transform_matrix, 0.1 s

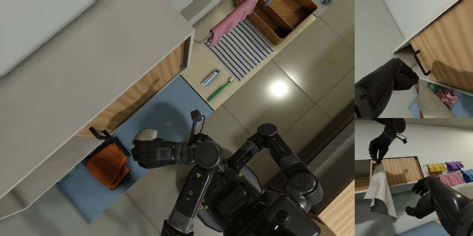R 463 -13 207, 91 42 1, 25 -56 79, 48, tips 15 16 124, 21 78 126, 4 78 126, -13 79 121, -28 81 109. L 584 114 474, 48 35 -80, -46 -68 -57, 0, tips 14 -48 123, 21 -53 127, 3 -46 125, -13 -47 121, -27 -49 109. Base. Camera 501 34 1179, 9 -8 -99, -67 -74 0
right matrix: -0.335 0.252 0.908 0.463 0.716 -0.558 0.419 -0.013 0.612 0.790 0.006 0.207; gripper: 0.048; thumb: 0.015 0.016 0.124; index: 0.021 0.078 0.126; middle: 0.004 0.078 0.126; ring: -0.013 0.079 0.121; little: -0.028 0.081 0.109
left matrix: 0.744 -0.463 0.482 0.584 -0.647 -0.678 0.349 0.114 0.165 -0.572 -0.804 0.474; gripper: 0.000; thumb: 0.014 -0.048 0.123; index: 0.021 -0.053 0.127; middle: 0.003 -0.046 0.125; ring: -0.013 -0.047 0.121; little: -0.027 -0.049 0.109
base: 0.000 0.000 0.000

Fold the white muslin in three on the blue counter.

right matrix: -0.324 0.127 0.937 0.461 0.774 -0.534 0.340 -0.004 0.544 0.836 0.075 0.207; gripper: 0.049; thumb: 0.015 0.015 0.124; middle: 0.004 0.079 0.126; ring: -0.013 0.079 0.122
left matrix: 0.744 -0.462 0.483 0.583 -0.647 -0.678 0.349 0.106 0.166 -0.572 -0.803 0.479; gripper: 0.001; thumb: 0.019 -0.075 0.109; index: 0.019 -0.031 0.117; middle: 0.005 -0.039 0.120; little: -0.027 -0.050 0.109
